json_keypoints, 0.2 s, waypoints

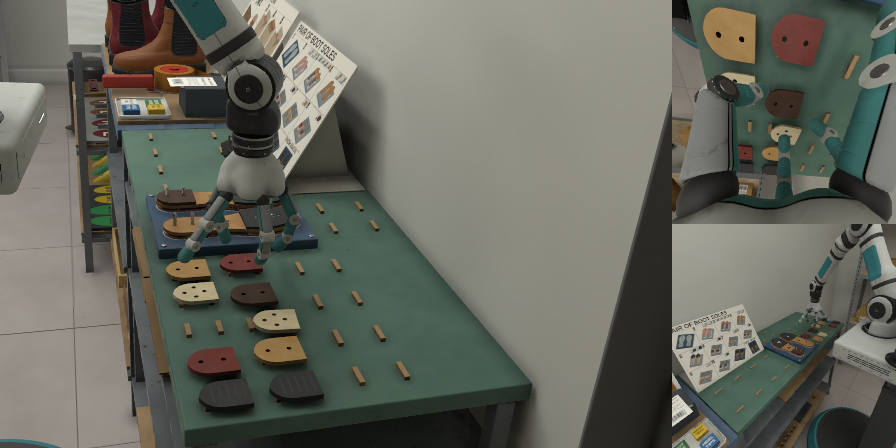R 500 -139 88, 0 0 -100, 79 -61 0, 68, tips 0 -42 146, 112 -37 129, 25 34 147, -24 34 147, -113 -37 129. Base. Camera 393 -1233 641, 19 89 -42, 98 -18 8
{"arm": {"points": [499.5, -139.3, 207.7, 464.7, -111.9, 87.7, 535.0, -165.7, 87.7], "thumb": [0.0, -42.0, 146.4], "index": [112.3, -36.9, 129.1], "middle": [25.2, 34.3, 146.8], "ring": [-24.5, 34.4, 146.8], "little": [-112.7, -36.7, 129.3]}, "base": [0.0, 0.0, 0.000]}

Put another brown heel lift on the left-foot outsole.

{"arm": {"points": [507.2, -159.2, 189.7, 472.9, -132.7, 69.4, 543.0, -186.5, 70.0], "thumb": [0.0, -42.4, 146.4], "index": [112.4, -37.0, 129.0], "middle": [25.5, 34.5, 146.6], "ring": [-24.6, 34.4, 146.7], "little": [-112.5, -36.7, 129.4]}, "base": [0.0, -0.1, 0.000]}
